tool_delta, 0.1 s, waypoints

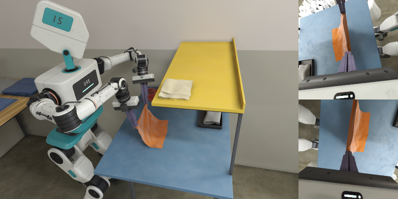R -138 699 905, 18 98 5, 95 -17 -25, 2. L -81 695 1115, 4 89 -46, -95 17 26, 2. Base. Camera 841, -4 52 85, 100 9 0

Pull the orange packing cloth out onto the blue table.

R499493510500500500498 L496507509500500500498 B500500500
